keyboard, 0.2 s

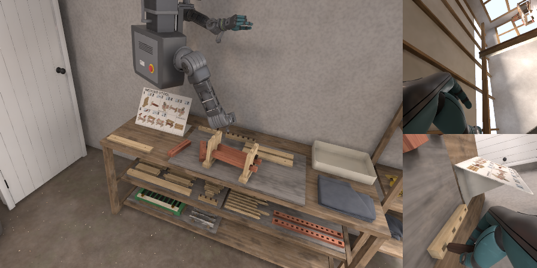R 216 930 1652, 23 72 65, -94 -1 34, 4, tips 17 32 125, 16 59 125, 6 44 65, -10 42 58. L 276 180 1427, 99 0 -13, 11 47 87, 22, tips 16 -21 124, 15 -72 125, 7 -43 74, -10 -40 66. Base. Camera 1811, 5 52 85, 100 -9 0

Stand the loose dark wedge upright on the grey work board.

R> x4 thumb 0 1 -1 index 0 -1 0
